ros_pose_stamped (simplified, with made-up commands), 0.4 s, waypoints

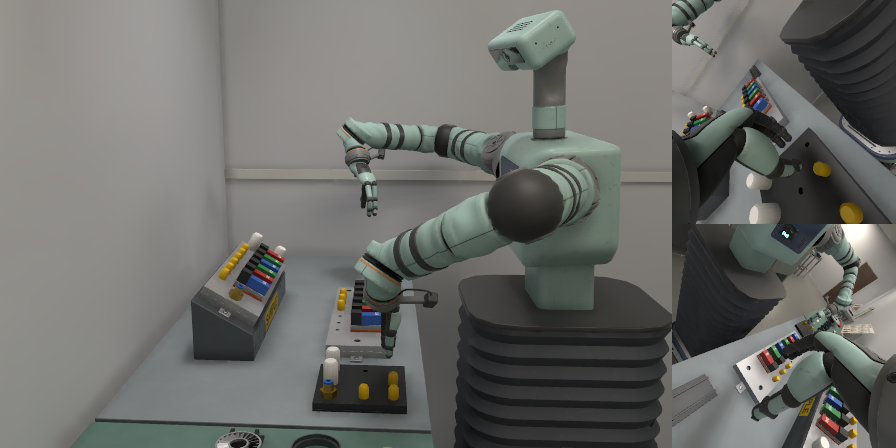R 376 -300 219, 0 0 -100, -28 96 0, 80, tips 13 -7 104, 18 86 105, 4 86 105. L 325 232 77, 0 -1 -100, 1 100 -1, 28, tips 12 -19 105, 18 -60 105, 4 -60 106. Base. Camera 344 1320 549, 7 -97 -22, -100 -7 0
right_pose: {position: {x: 0.3759, y: -0.2996, z: 0.2186}, orientation: {x: -0.143, y: 0.990, z: -0.002, w: 0.001}}
right_gripper: {position: 0.0800}
right_thumb: {thumb_x: 0.0132, thumb_y: -0.0067, thumb_z: 0.1041}
right_index: {index_x: 0.0181, index_y: 0.0858, index_z: 0.1054}
right_middle: {middle_x: 0.0038, middle_y: 0.0860, middle_z: 0.1055}
left_pose: {position: {x: 0.3249, y: 0.2321, z: 0.0768}, orientation: {x: 0.005, y: 1.000, z: -0.003, w: 0.001}}
left_gripper: {position: 0.0278}
left_thumb: {thumb_x: 0.0122, thumb_y: -0.0195, thumb_z: 0.1046}
left_index: {index_x: 0.0177, index_y: -0.0596, index_z: 0.1053}
left_middle: {middle_x: 0.0037, middle_y: -0.0601, middle_z: 0.1056}
base: {forward: 0.0000, left: 0.0000, turn_left: 0.000}

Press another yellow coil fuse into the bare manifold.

right_pose: {position: {x: 0.3762, y: -0.2999, z: 0.2184}, orientation: {x: -0.143, y: 0.990, z: -0.002, w: 0.001}}
right_thumb: {thumb_x: 0.0132, thumb_y: -0.0073, thumb_z: 0.1043}
right_index: {index_x: 0.0182, index_y: 0.0859, index_z: 0.1057}
right_middle: {middle_x: 0.0037, middle_y: 0.0859, middle_z: 0.1055}
left_pose: {position: {x: 0.3170, y: 0.2573, z: 0.0593}, orientation: {x: 0.005, y: 1.000, z: 0.000, w: -0.002}}
left_thumb: {thumb_x: 0.0123, thumb_y: -0.0192, thumb_z: 0.1047}
left_index: {index_x: 0.0176, index_y: -0.0592, index_z: 0.1053}
left_middle: {middle_x: 0.0037, middle_y: -0.0597, middle_z: 0.1056}
base: {forward: 0.0000, left: -0.0001, turn_left: 0.000}
